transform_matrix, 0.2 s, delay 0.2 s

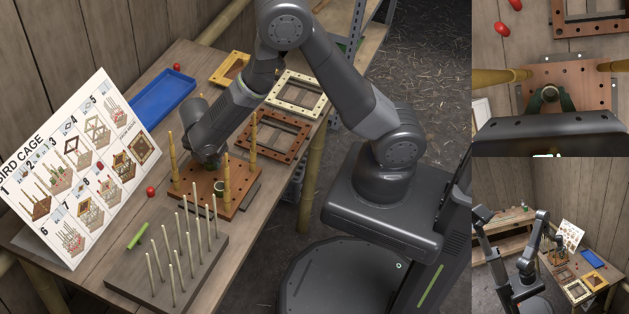R 495 117 4, 0 -24 -97, -100 0 0, 33. Base. Camera 10 929 1081, 30 -60 -75, -89 -45 0
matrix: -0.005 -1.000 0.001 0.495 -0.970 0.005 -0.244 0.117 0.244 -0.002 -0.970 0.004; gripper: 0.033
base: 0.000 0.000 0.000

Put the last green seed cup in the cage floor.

matrix: -0.005 -1.000 0.000 0.495 -0.970 0.005 -0.245 0.116 0.245 -0.001 -0.970 0.003; gripper: 0.050
